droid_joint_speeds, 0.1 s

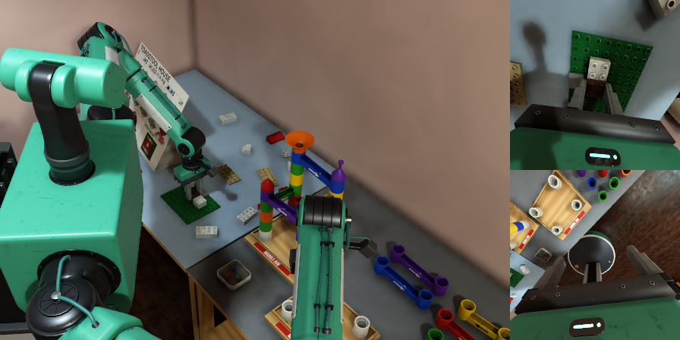R joints 96 39 -83 117 99 -98 79, 484 -129 368, 0 0 -100, 0 -100 0, 110. L joints 72 102 -122 122 61 -47 -26, 240 526 32, 0 0 -100, -83 -56 1, 30. Torso joints 669. Base. Camera 308 -762 1234, 7 75 -65, 100 -8 2

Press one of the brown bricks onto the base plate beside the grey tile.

[0.00, 0.00, 0.00, 0.00, 0.00, 0.00, 0.00, 0.00, 0.00, -0.01, 0.00, -0.02, 0.01, 0.01, 0.00, 0.82, 0.000, 0.000, 0.000, 0.00]
